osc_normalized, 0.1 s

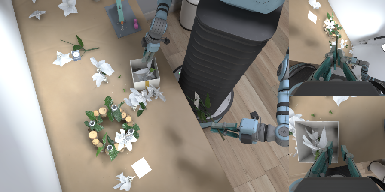R 240 -332 117, 15 -20 -97, -84 -55 -1, 26. L 521 74 287, 8 -89 -45, -24 -46 86, 2. Camera 869 -63 1230, -35 -16 -92, -39 92 -1

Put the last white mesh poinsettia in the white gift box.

[0.008, -0.011, -0.051, -0.004, 0.005, -0.001, 0.57, 0.015, -0.015, 0.020, -0.007, -0.087, -0.041, 0.99]
